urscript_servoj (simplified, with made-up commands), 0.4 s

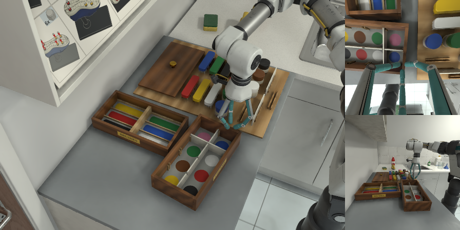R joints 109 60 -112 127 -88 79 17, 360 -189 93, 2 2 -100, -66 -75 -3, 15, tips 0 -14 199, 12 7 200, -12 7 199. Torso joints 413. Base. Camera 301 683 1087, 20 -64 -74, -96 -29 0
servoj([1.8940, 1.0534, -1.9494, 2.2244, -1.5332, 1.3708, 0.2933])
rq_move(233)
set_thumb([0.000, -0.014, 0.199])
set_index([0.012, 0.007, 0.200])
set_middle([-0.012, 0.007, 0.199])
set_torso([0.413])
set_base([0.000, 0.000, 0.0000])

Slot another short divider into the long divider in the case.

servoj([1.9193, 1.3472, -1.9963, 2.3223, -1.5960, 1.4400, 0.6938])
set_index([0.012, 0.007, 0.199])
set_torso([0.415])
set_base([0.000, 0.000, 0.0001])
